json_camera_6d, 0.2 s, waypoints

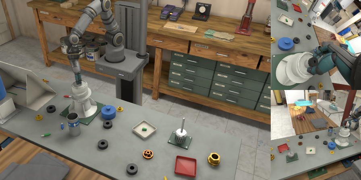R -315 -58 1390, -4 74 67, 19 67 -72, 38, tips 13 14 105, 20 65 105, 6 65 105. Base. Camera 1014, 2 -80 -60
{"arm": {"position": [-0.315, -0.058, 1.390], "rotation": [0.980, -0.103, 0.168, 0.193, 0.666, -0.720], "gripper": 0.038, "thumb": [0.013, 0.014, 0.105], "index": [0.020, 0.065, 0.105], "middle": [0.006, 0.065, 0.105]}, "base": [0.000, 0.000, 0.000]}

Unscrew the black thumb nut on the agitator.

{"arm": {"position": [-0.315, -0.058, 1.389], "rotation": [0.932, 0.227, -0.282, -0.361, 0.616, -0.700], "gripper": 0.038, "thumb": [0.013, 0.014, 0.105], "index": [0.020, 0.065, 0.105], "middle": [0.006, 0.065, 0.105]}, "base": [0.000, 0.000, 0.000]}
